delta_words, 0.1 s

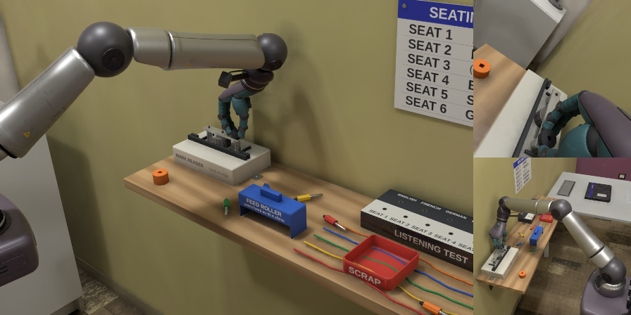R -47 603 1333, 0 100 0, -65 0 76, 20, tips 16 29 124, 24 63 125, 7 64 126, -10 42 56, -22 41 51. Base. Camera 701, -3 45 89, 100 8 0

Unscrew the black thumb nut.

R right 1 down 1 cw 24 open 7t500495500i500504500m500504500r500500500l501499500 B500500500
